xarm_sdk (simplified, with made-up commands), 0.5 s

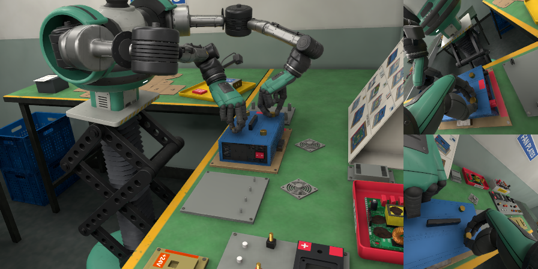R 403 -41 90, 0 1 -100, 79 -61 0, 9, tips 15 34 124, 24 57 125, 6 58 125, -10 42 56, -22 42 51. L 486 97 88, 1 0 -100, 95 31 0, 9, tips 16 -35 124, 24 -60 125, 6 -58 125, -10 -42 56, -22 -42 51. Base. Camera 681 -938 492, -36 84 -41, 93 36 -8
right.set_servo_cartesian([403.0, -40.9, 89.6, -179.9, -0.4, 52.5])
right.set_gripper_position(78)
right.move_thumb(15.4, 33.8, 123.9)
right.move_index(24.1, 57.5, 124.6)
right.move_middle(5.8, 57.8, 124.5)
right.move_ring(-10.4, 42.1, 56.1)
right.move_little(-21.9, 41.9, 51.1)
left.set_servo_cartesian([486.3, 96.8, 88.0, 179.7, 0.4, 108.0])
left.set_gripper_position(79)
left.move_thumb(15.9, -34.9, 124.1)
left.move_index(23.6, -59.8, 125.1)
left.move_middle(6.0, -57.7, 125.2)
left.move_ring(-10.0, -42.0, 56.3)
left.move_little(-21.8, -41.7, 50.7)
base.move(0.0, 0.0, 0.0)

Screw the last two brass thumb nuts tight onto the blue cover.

right.set_servo_cartesian([403.9, -42.3, 90.2, -180.2, -0.3, 26.1])
right.set_gripper_position(0)
right.move_thumb(17.2, 57.3, 114.7)
right.move_index(22.2, 48.8, 120.8)
right.move_middle(5.2, 48.8, 119.7)
right.move_ring(-10.6, 42.1, 56.1)
right.move_little(-21.2, 41.1, 51.8)
left.set_servo_cartesian([485.8, 97.5, 87.7, 179.9, -0.7, 81.6])
left.set_gripper_position(0)
left.move_thumb(15.7, -59.2, 114.0)
left.move_index(22.1, -48.0, 120.3)
left.move_middle(5.7, -45.8, 119.3)
left.move_ring(-10.5, -41.6, 56.9)
left.move_little(-21.4, -41.7, 50.6)
base.move(-0.1, -0.1, 0.0)
